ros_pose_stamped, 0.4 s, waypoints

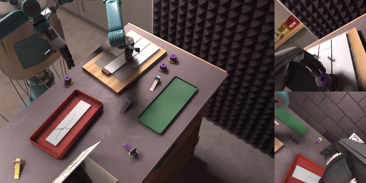R 508 -27 250, 0 0 -100, 100 0 0, 96, tips 15 -12 123, 21 106 124, 4 106 125. L 551 287 70, 0 0 -100, 57 -82 0, 32, tips 15 -23 124, 24 -70 125, 7 -70 126. Base. Camera 1367 -391 1130, -46 41 -79, 69 72 -3
right_pose: {position: {x: 0.5085, y: -0.0272, z: 0.2496}, orientation: {x: -0.707, y: -0.707, z: 0.000, w: 0.000}}
right_gripper: {position: 0.0960}
right_thumb: {thumb_x: 0.0150, thumb_y: -0.0120, thumb_z: 0.1231}
right_index: {index_x: 0.0212, index_y: 0.1056, index_z: 0.1243}
right_middle: {middle_x: 0.0040, middle_y: 0.1063, middle_z: 0.1253}
left_pose: {position: {x: 0.5505, y: 0.2872, z: 0.0702}, orientation: {x: 0.954, y: 0.299, z: -0.003, w: 0.001}}
left_gripper: {position: 0.0320}
left_thumb: {thumb_x: 0.0150, thumb_y: -0.0233, thumb_z: 0.1241}
left_index: {index_x: 0.0237, index_y: -0.0703, index_z: 0.1255}
left_middle: {middle_x: 0.0069, middle_y: -0.0704, middle_z: 0.1259}
base: {forward: 0.0000, left: 0.0000, turn_left: 0.000}

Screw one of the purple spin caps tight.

left_pose: {position: {x: 0.5500, y: 0.2881, z: 0.0691}, orientation: {x: 0.955, y: 0.298, z: -0.002, w: 0.001}}
left_gripper: {position: 0.0317}
left_thumb: {thumb_x: 0.0152, thumb_y: -0.0236, thumb_z: 0.1241}
left_index: {index_x: 0.0237, index_y: -0.0700, index_z: 0.1255}
left_middle: {middle_x: 0.0069, middle_y: -0.0698, middle_z: 0.1258}
base: {forward: 0.0001, left: 0.0000, turn_left: 0.000}
